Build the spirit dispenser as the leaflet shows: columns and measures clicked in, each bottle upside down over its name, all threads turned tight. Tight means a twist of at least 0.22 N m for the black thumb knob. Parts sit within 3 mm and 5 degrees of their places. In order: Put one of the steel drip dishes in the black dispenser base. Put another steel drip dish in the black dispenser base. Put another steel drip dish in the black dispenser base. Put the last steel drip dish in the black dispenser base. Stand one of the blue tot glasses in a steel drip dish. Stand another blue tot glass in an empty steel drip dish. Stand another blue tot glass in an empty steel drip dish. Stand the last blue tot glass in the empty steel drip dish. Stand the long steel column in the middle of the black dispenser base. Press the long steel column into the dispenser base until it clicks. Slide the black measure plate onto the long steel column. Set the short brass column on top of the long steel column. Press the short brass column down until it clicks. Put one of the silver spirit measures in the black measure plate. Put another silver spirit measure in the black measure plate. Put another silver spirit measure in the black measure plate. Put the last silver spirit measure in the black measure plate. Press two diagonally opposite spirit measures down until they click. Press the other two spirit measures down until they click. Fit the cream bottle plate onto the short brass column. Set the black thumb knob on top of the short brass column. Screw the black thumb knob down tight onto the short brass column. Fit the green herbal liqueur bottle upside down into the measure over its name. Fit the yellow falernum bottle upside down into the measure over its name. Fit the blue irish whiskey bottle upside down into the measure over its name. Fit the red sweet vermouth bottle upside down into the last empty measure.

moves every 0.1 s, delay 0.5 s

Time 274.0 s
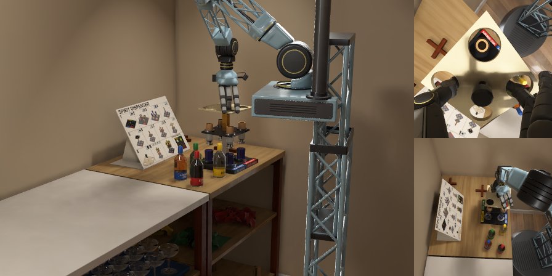C514 R526639945499600500515500401092t500440676i530616664m500555678r470616664e497490867

R500500502500496500500
R500500502500496500500
Ri500492505m500480498r500492505
hold
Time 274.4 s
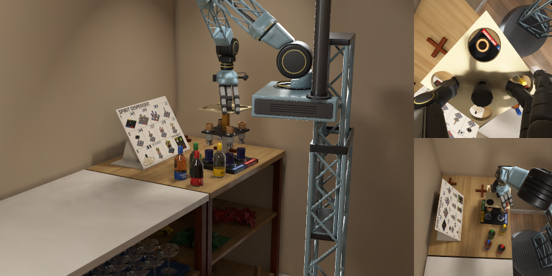C514 R526639945499600500519500402091t500439676i530611668m500554678r470610668e498490867

hold
R499499502t500506500i500496502m500490499r500496502
Rt500501500i500500499m500500501r500500499
Rt500499500i500501500m500501500r500501500
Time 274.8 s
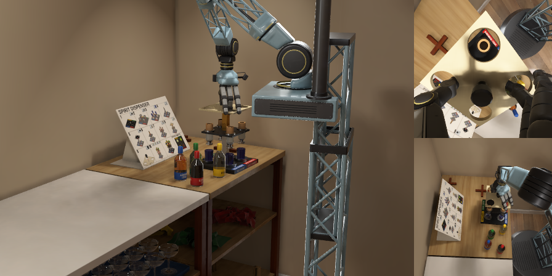C514 R526639945499600500523500403091t500439676i530610669m500553678r470609669e498489868

Ri500499501r500500501
R500499501t500499500i500498501m500500499
R500497501t500498500i500500499m500499500r500501499
R500487501t500494500i500501500m500504500r500500499
R500477501t500492500i500505496m500510500r500505496
R500473500t500491500i500510492m500514500r500510492
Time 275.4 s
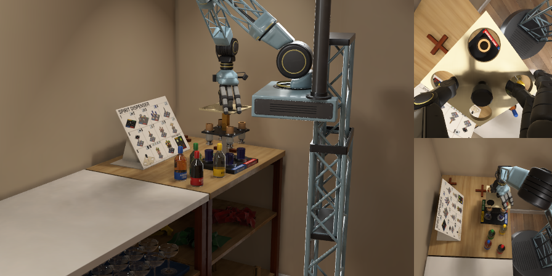C514 R526639945499600500523500403094t500438676i530611667m500556679r470611668e498489868

R500477499t500495500m500509500r500511491
R500487500t500499500i500511491m500503500r500509493
hold
Rr500503498
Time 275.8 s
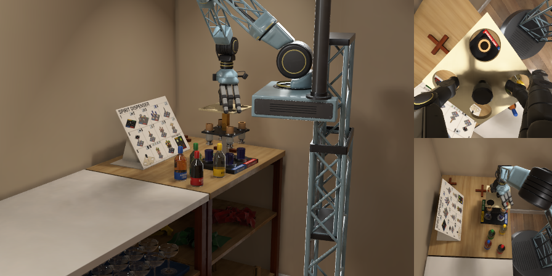C514 R526636945499600500523500403098t500436676i530609670m500558678r470611668e499488866

Ri500503498r500501499
R500500500
hold
Rr500502498
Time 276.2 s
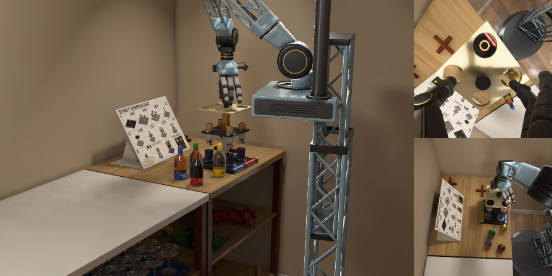C514 R526627945499600500523500403116t500430676i530620660m500569679r470623659e502483861

Ri500501499
Rt500501500r500502498
R500502500t500505500m500496500
R499504501t500508500m500492500
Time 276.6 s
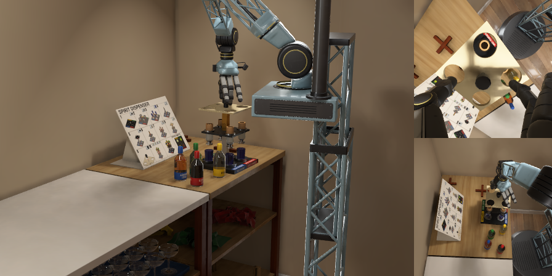C514 R526627945499600500523500403115t500430676i530624657m500569678r470623659e502483861

R499504501t500511500m500490500
R500503500m500489500
Rt500506500m500489500
Rt500505500m500489500
Rt500505500m500489500
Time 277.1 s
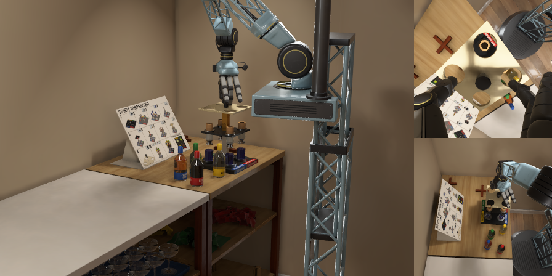C514 R526628945499600500523500403111t500432676i530623659m500567678r470622659e502483861

Rt500507500m500488500
Rt500508500m500488500
Rt500508500m500488500
Rt500509500m500488500
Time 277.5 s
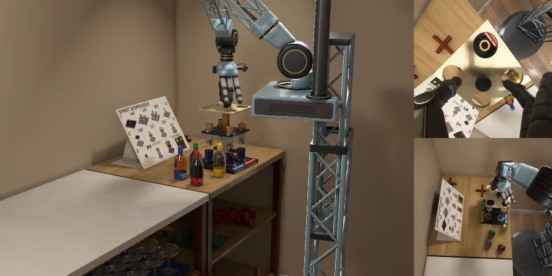C514 R526629946499600500523500403089t500441676i530623659m500554678r470622660e501484862

Rt500511500m500488500
Rt500512500m500488500
Rt500512500m500489500
Rt500512499m500499499
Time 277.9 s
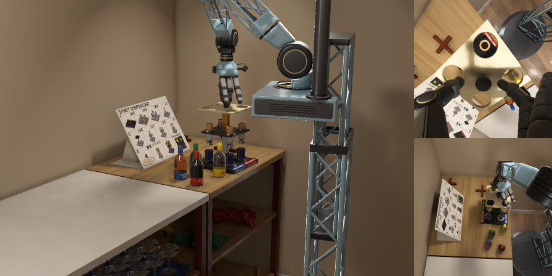C514 R526629946499600500523500403069t500448676i530623659m500540678r470622660e501484862

Rt500512499m500500499
Rt500513500
Rt500502499i500501499m500492498
Rt500507497i500498501m500479494r500499500
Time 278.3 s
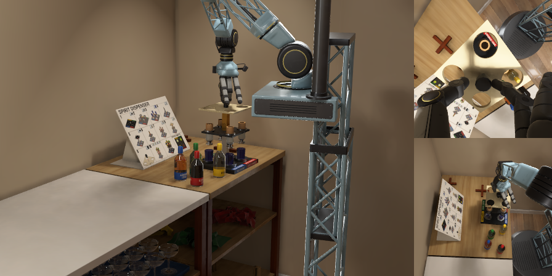C514 R526629946499600500523500403045t500459676i530623659m500528679r470622660e501484862

R500500500t500514494i500495504m500466487r500496503
Rt500520492i500493506m500463483r500493506
Ri500494505m500465484r500494505
Rt500522492i500495504m500463484r500495503
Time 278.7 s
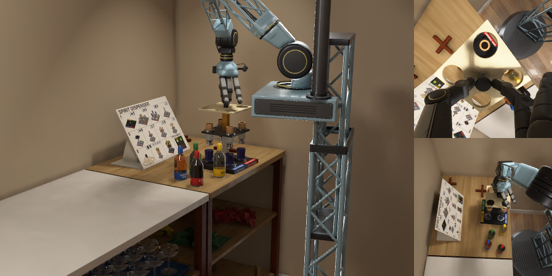C514 R526629946499600500523500403032t500472676i530623659m500528678r470622660e501484862

R499499501500500500500i500495503m500463483r500496503
Ri500496502r500497502
hold
R500499501500507500500t500521492i500494503
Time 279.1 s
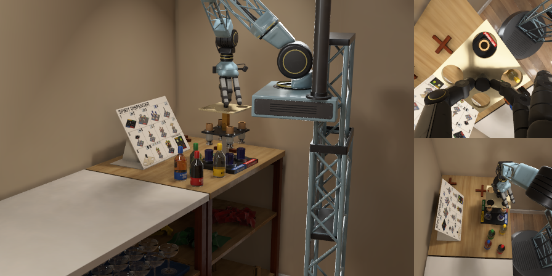C514 R526629945499600500523500403029t500472675i530614666m500524678r470614666e501484862

R499499501500524500500i500492505
R499499501500539500500i500492505r500499501
R499499501501545500500i500493503r500498501
R499500502501546500500i500497501r500499501
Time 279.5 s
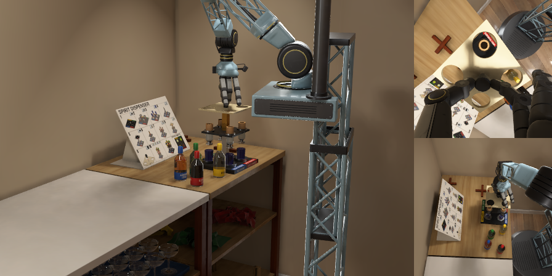C514 R526629945499600499523500403029t500472675i530608670m500524678r470608670e501484862

R499499501500546500500
R499499501500546500500i500497501r500503498
R499499501500546500500
R499499501500546500500
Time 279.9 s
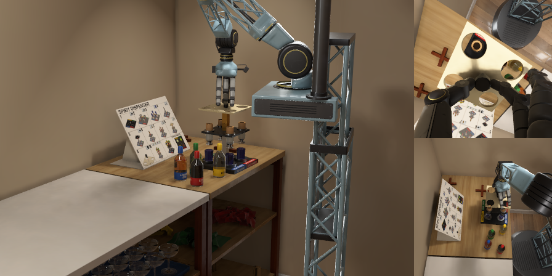C514 R526629945499600499485499401029t500472675i530601674m500524678r470608670e497488861

R499499502500546500500
R499499501500541500500
R499499501500530500500
R499499501500520500500
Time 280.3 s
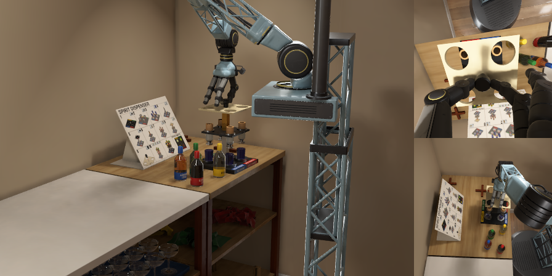C514 R526629946499600500428499431029t500472675i530597675m500524678r470605672e489497857

R500499501500515500500
R500499501500514500500e494508498
R499499501500514500500
R499499501500515500500
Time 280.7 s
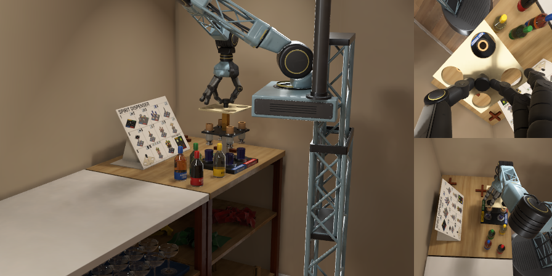C514 R526629946499600500401499485028t500471675i530595676m500523678r470604673e483505854

R499499501500515500500
R500499501500514500500
R500499501500514500500
R500499501500514500500
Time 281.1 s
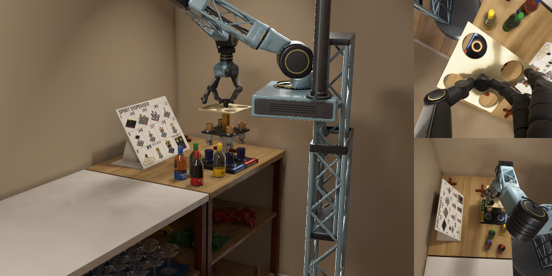C514 R526629946499600500401499510028t500471675i530595676m500523678r470604673e480509853

R499499501501515500500
R499499500501515500500
R499499500500515500500
R500499501500514501500
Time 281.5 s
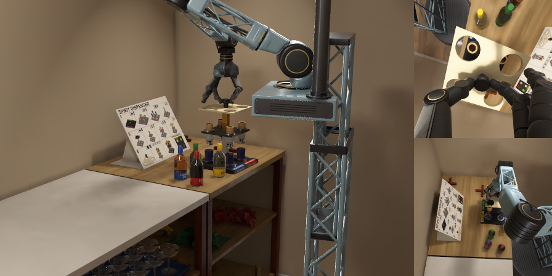C514 R526629946499600500405499531029t500471675i530595676m500523678r470604673e479512853

R500499501500514501500
R499499500500515500500
R499499501500515500500
R499499500500514500500
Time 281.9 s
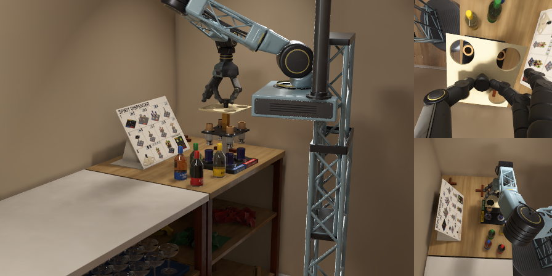C514 R526629946499600500413499550028t500471675i530595676m500523678r470604673e477514852

R499499500500510500500
R499499500500507500500
R499499500500506500500
R499499500500506500500
